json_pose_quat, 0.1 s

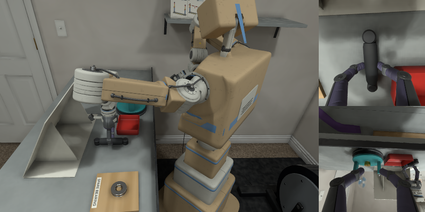R 331 34 122, 55 53 -65, -69 72 0, 35, tips 0 -26 146, 0 26 147. L 314 390 25, -1 2 -100, 69 -72 -2, 25, tips 0 19 145, 0 -23 146. Base. Camera -271 779 653, 53 -66 -54, -76 -65 4
{"right": {"position": [0.331, 0.034, 0.122], "rotation": [0.390, -0.338, 0.842, 0.157], "gripper": 0.035, "thumb": [0.000, -0.026, 0.146], "index": [0.000, 0.026, 0.147]}, "left": {"position": [0.314, 0.390, 0.025], "rotation": [0.010, -0.929, -0.371, 0.002], "gripper": 0.025, "thumb": [0.000, 0.019, 0.145], "index": [0.000, -0.023, 0.146]}, "base": [0.000, 0.000, 0.000]}

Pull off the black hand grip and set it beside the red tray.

{"right": {"position": [0.331, 0.033, 0.122], "gripper": 0.036, "thumb": [0.000, -0.027, 0.147]}, "left": {"position": [0.314, 0.389, 0.025], "gripper": 0.010, "thumb": [0.000, 0.002, 0.138], "index": [0.000, 0.005, 0.134]}}
